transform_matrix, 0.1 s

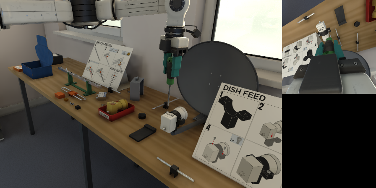R 806 -428 308, -1 0 -100, 35 94 0, 33. Base. Camera 169 -772 526, 74 55 -39, 61 -79 2
matrix: -0.936 0.352 -0.010 0.806 0.352 0.936 0.000 -0.428 0.009 -0.003 -1.000 0.308; gripper: 0.033
base: 0.000 0.000 0.000

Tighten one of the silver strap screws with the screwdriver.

matrix: -0.986 -0.167 -0.002 0.806 -0.167 0.986 0.002 -0.428 0.001 0.003 -1.000 0.309; gripper: 0.000
